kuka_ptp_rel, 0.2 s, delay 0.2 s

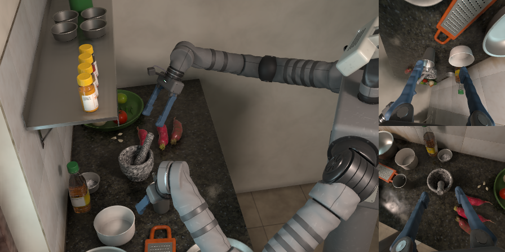R joints 73 24 -53 70 -132 92 -45, 731 -87 218, 34 48 -81, 82 -57 0, 74. L joints 36 42 -11 112 108 -122 34, 567 282 197, 42 -37 -83, 67 74 0, 100. Camera 77 1230 1263, 29 -75 -60, -94 -33 -5

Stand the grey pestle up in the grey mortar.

R: PTP_REL {A1 -0.45, A2 1.49, A3 0.63, A4 1.20, A5 0.85, A6 -0.16, A7 -0.17}
R: GRIP(100.1)
